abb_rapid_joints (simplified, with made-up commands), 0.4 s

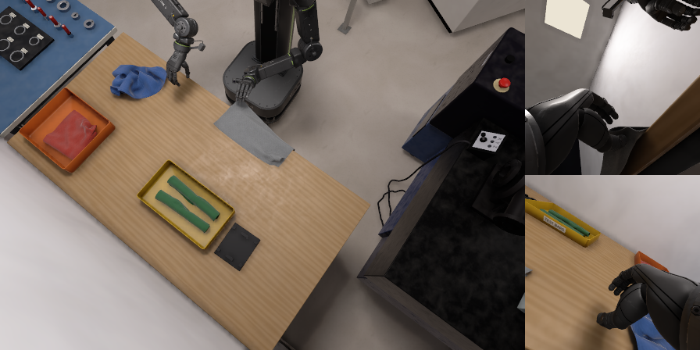R joints 104 22 -111 101 51 -64 106, 586 -8 932, 16 19 -97, 98 -14 14, 40, tips 12 13 105, 17 66 105, 3 66 105, -11 66 102, -23 68 92. L joints -1 23 -35 99 -111 -65 115, 504 205 846, 94 34 -9, -8 -3 -100, 27, tips 13 -17 105, 18 -57 105, 3 -57 106, -10 -58 102, -23 -75 91. Torso joints 651. Base. Camera 1034 676 2095, -24 -16 -96, -55 84 0
T_ROB_R: MoveAbsJ [103.7,22.5,-110.9,101.2,50.6,-63.6,105.9], v10, fine, tool0;
T_ROB_R: g_MoveTo 40.3;
T_ROB_R: Set_thumb [12.4,12.8,104.7];
T_ROB_R: Set_index [17.2,65.9,105.5];
T_ROB_R: Set_middle [3.1,65.5,105.1];
T_ROB_R: Set_ring [-10.6,66.0,101.9];
T_ROB_R: Set_little [-23.2,67.8,91.6];
T_ROB_L: MoveAbsJ [-1.4,22.9,-34.9,99.3,-111.3,-64.8,114.6], v10, fine, tool0;
T_ROB_L: g_MoveTo 27.4;
T_ROB_L: Set_thumb [12.6,-17.3,104.5];
T_ROB_L: Set_index [17.7,-57.3,105.4];
T_ROB_L: Set_middle [3.3,-57.4,105.6];
T_ROB_L: Set_ring [-10.3,-58.3,102.0];
T_ROB_L: Set_little [-22.9,-75.0,91.4];
Set_torso [650.6];
Set_base [0.0,0.0,0.0];

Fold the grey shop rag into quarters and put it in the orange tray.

T_ROB_R: Set_thumb [12.2,12.3,104.6];
T_ROB_R: Set_index [17.1,66.0,105.5];
T_ROB_R: Set_middle [3.2,65.6,105.1];
T_ROB_R: Set_ring [-10.5,66.1,101.9];
T_ROB_R: Set_little [-23.2,67.2,91.5];
T_ROB_L: g_MoveTo 12.8;
T_ROB_L: Set_thumb [12.6,-24.1,104.6];
T_ROB_L: Set_index [17.7,-48.3,105.5];
T_ROB_L: Set_middle [3.3,-47.7,105.7];
T_ROB_L: Set_ring [-10.3,-50.2,102.0];
T_ROB_L: Set_little [-22.9,-75.1,91.4];
